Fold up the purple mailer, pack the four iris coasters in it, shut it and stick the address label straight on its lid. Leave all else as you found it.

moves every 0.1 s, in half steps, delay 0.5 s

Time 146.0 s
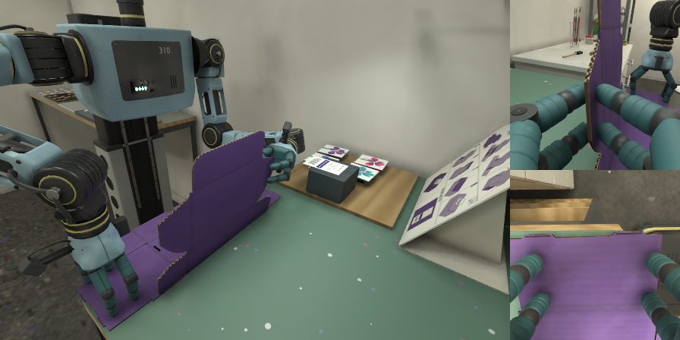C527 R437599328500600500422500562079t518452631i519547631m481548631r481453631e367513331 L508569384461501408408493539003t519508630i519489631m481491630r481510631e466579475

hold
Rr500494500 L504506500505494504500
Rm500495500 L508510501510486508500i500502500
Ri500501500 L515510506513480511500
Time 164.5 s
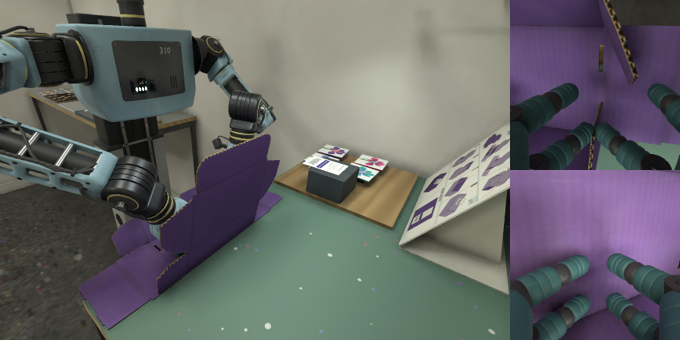C527 R469598357531587540552450569013t518488628i519517630m481517630r481488629e384516329 L486589391488598484561520577053t519549631i519479631m481493631r481507631e503560472

Lt500482500i500507500m500502498r500498499
Lt500481501
Lt500483501i500507500r500497497
Lt500487501i500508499m500504497r500495497
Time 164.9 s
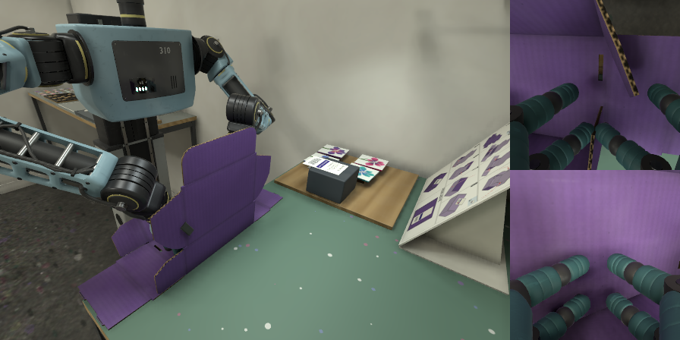C527 R469598357531587540552450569013t518488628i519517630m481517630r481488629e384516329 L485590391488598484561520577053t519549631i519479631m481493631r481507631e502561472

Lt500487501i500508499m500506497r500493497
Lt500486500m500508496r500492497
Lt500485498m500510496r500491497
Lt500486498m500509497r500492498
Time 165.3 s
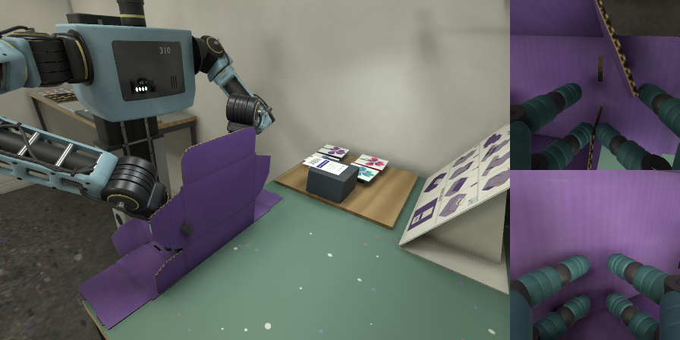C527 R469598357531587540552450569013t518488628i519517630m481517630r481488629e384516329 L485590391488598484561520577033t519534632i519485631m481492631r481508631e502561472

hold
hold
hold
Lt500496498i500502499m500503499r500499499
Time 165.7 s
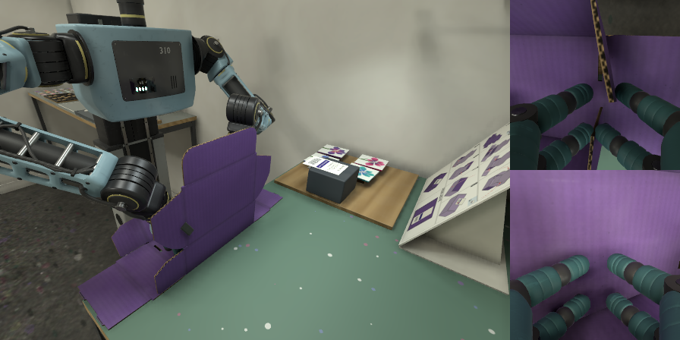C527 R469598357531587540552450569013t518488628i519517630m481517630r481488629e384516329 L485590391488598484561520577011t519519633i519492630m481492630r481507630e502561472

Lt500494497i500504498m500504498r500498498
Lt500492496i500505498m500506498
L499502502t500498499i500503499m500503499r500496499
L500508500t500495498i500508497m500507497r500491497
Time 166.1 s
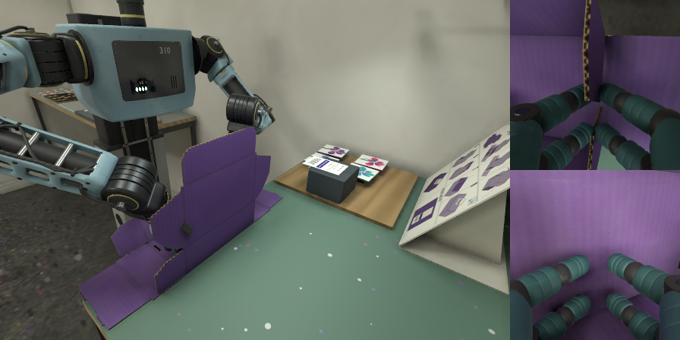C527 R469598357531587540552450569013t518488628i519517630m481517630r481488629e384516329 L485590391488598484561520577001t519509632i519492631m481492631r481507631e502561472

L502514501t500494498i500510496m500509496r500489496
L505520498t500494498
L507524494
L507528492503498499500r500492497
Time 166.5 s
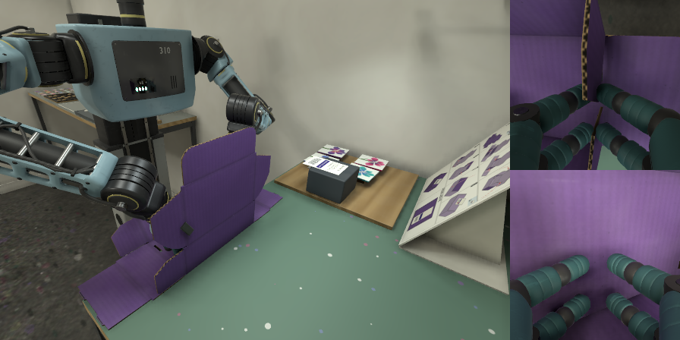C527 R469598357531587540552450569013t518488628i519517630m481517630r481488629e384516329 L485590391488598484561520577000t519507630i519492631m481492631r481508630e502561472

L504526489505498498500
L498522489506500496500
L492516486507500494500
L489512485509500493500
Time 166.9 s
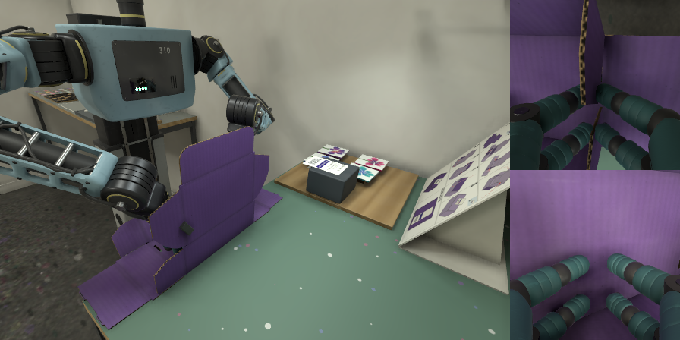C527 R469598357531587539552450569013t518488628i519517630m481517630r481488629e384516329 L486591391488598484561520577000t518507630i519492631m481492631r481506630e502561472

L487512484509500493500
L485510483509500493500
L486512486509500493500
L489514489509500495500
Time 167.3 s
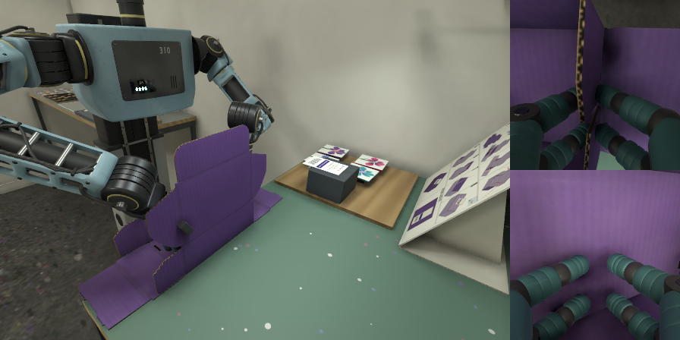C527 R469598357531587539552450569013t518488628i519517630m481517630r481488629e384516329 L487595389489598486561518577000t518507630i519492631m481492631r481507630e501561470

L492520493506500496500
L493524495
L496528499
L496530500
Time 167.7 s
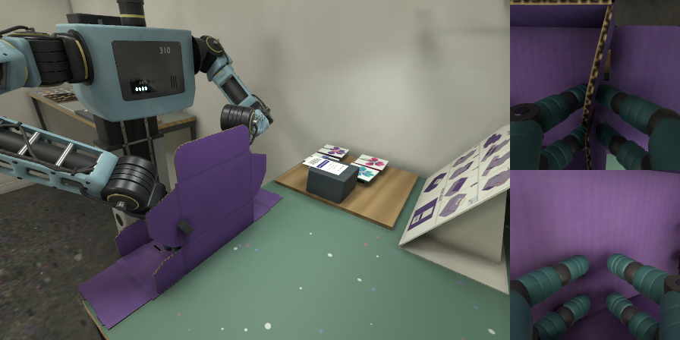C527 R469598357531587539552450569013t518488628i519517630m481517630r481488629e384516329 L485595387493599491561511578000t518507631i519492631m481493630r481508631e500559464

L497530501
L497528501
hold
L496528499
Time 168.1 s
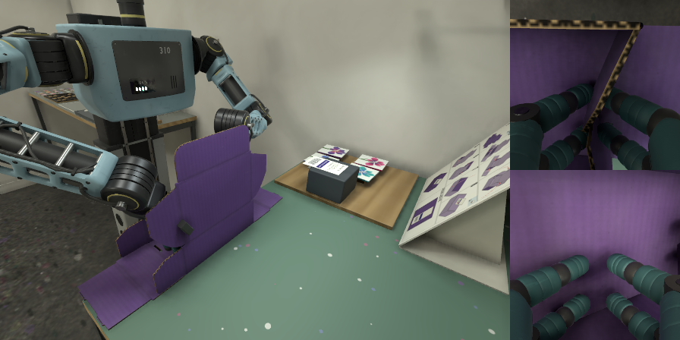C527 R469598357531587539552450569013t518488628i519517630m481517630r481488629e384516329 L484598386496600495561507579000t518507631i519492631m481494630r481509631e499559463

L496528499
hold
hold
R498494499500502500500
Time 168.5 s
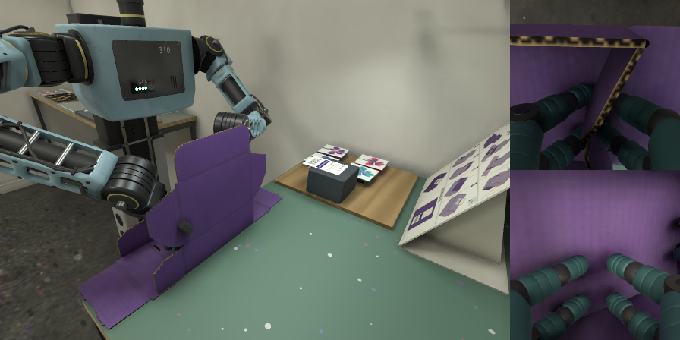C527 R469598358531587539552450569013t518487629i519517630m481517630r481488629e384516329 L484599386496600494561507579000t518506630i519492631m481493630r481508630e499559463

R494480493502502501500
R465462463506502496500t500496502
R434452427512502492500t500498501i500501501m500501501r500497501
R410460400513502490500
R402476389509500493500
R405486386e427494517
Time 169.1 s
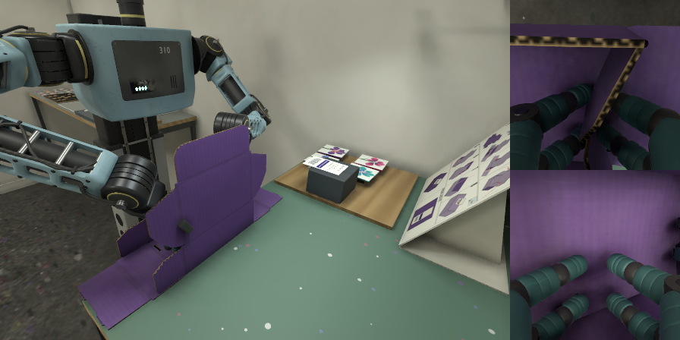C527 R468597358531587539553450569017t518484630i519517630m481517630r481485630e383516329 L484599386496600494561507579000t518506630i519491631m481493630r481508630e499559463

R420488385502498501500
R459488385
R503490389503500499500
R546496400509500495500
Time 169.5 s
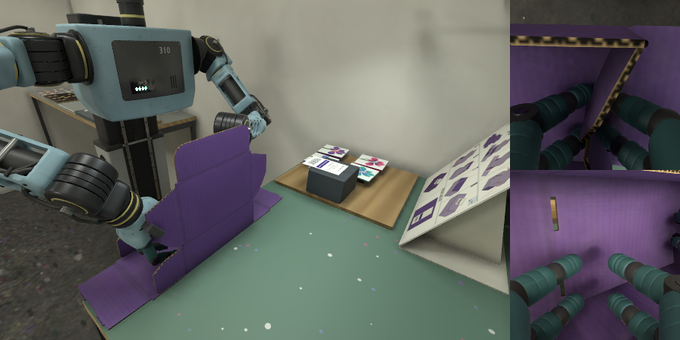C527 R456591344535583543551444565019t518483631i519518631m481518631r481482631e367516331 L484599386496600494561507579000t518506630i519491631m481493630r481508630e499559463

R574504415513500490500
R585518447520500482500
R580530482526500478500
R560538517528500477500
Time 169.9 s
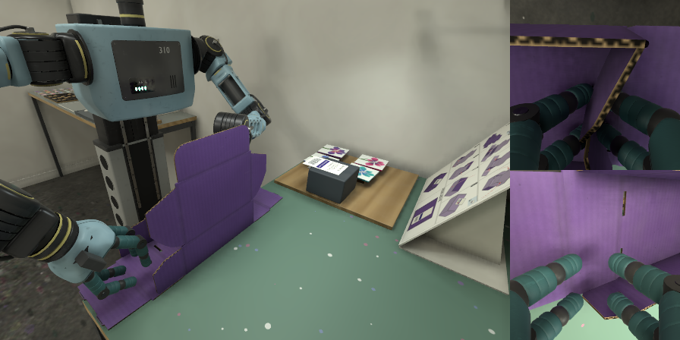C527 R447588326536582545551443565019t518483631i519518631m481518631r481482631e364515332 L484599386497600494561507579000t518506630i519491631m481493630r481508630e499559463

R536538540527502476500e522556509
R504528551519502484500e475540509
R472516556e440516505
R450508556e421494504
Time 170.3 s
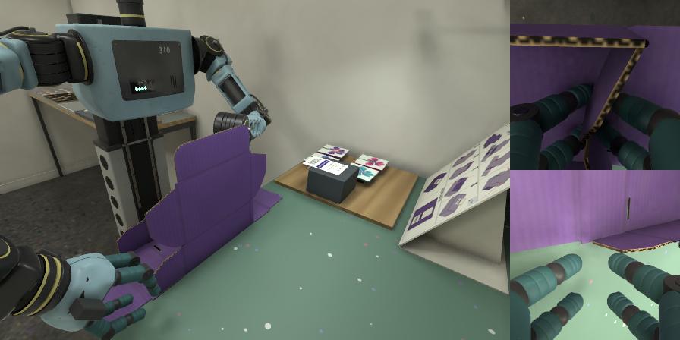C527 R459590315541574553545433558019t518483631i519518631m481518631r481482631e381521329 L484599386496600494561507579000t518506630i519491631m481493630r481508630e499559463

R441504558
R439502562497498501500
R447500563494498504500
R466500564490498509500
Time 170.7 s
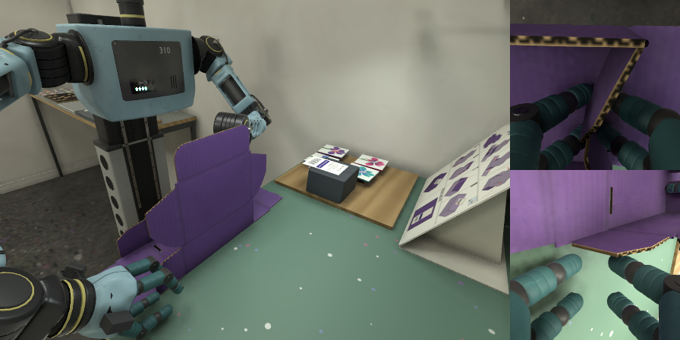C527 R462595323548563561539422549019t518482631i519518631m481518631r481482631e380528331 L484599386496600494561507579000t518506630i519491631m481493630r481508630e499559463

R489500560487500510500i500501500
R510500556489500511500
R522500549493500508500
R527500545
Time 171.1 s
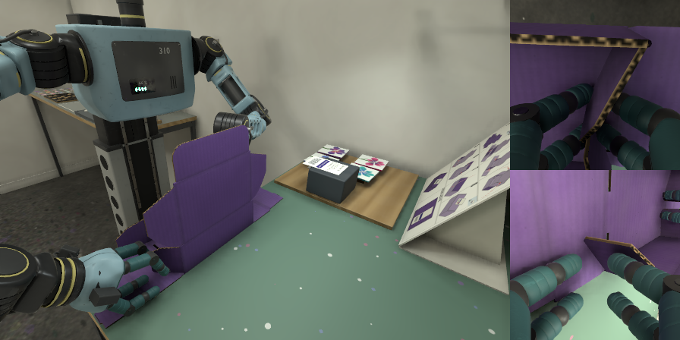C527 R452595333548564560539423550019t518482631i519518631m481518631r481482631e367525332 L484599386496600495562507578000t518506630i519492631m481493630r481508630e499560463

R529502541m500507502
R524502531500498500500m500510503
R513502516m500512504
R489502489m500511503
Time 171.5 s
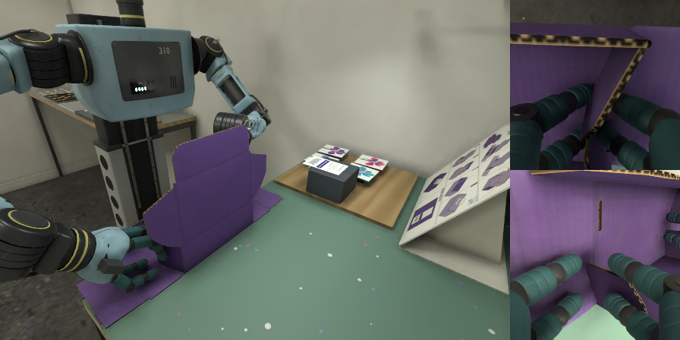C527 R452595342545570555543429555019t518482631i519518631m481512629r481482631e363522333 L484599386496600495562506578000t518507630i519492631m481493630r481508630e499560463

R462500466499502502500m500508502
R436498445496516505500
R415492437493530508500
R399490441489542513500m500497499
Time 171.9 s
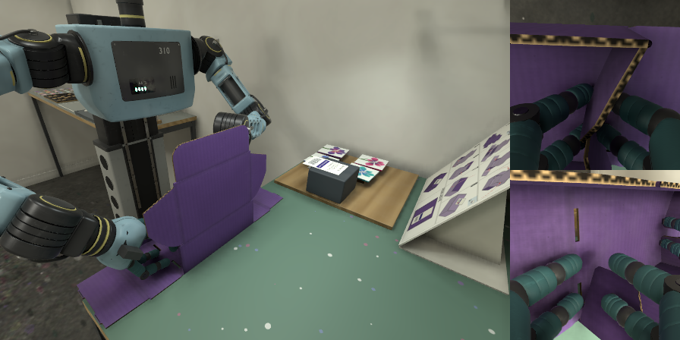C527 R455595347544571555544429556020t518482631i519518631m481516631r481482631e364523332 L484599386496600495562507578000t518506630i519492631m481493630r481508630e499560463

R388488458488550515500m500495499
R382494495491552512500
R384500532497552503500e383448592
R401506566505548493500e395454598
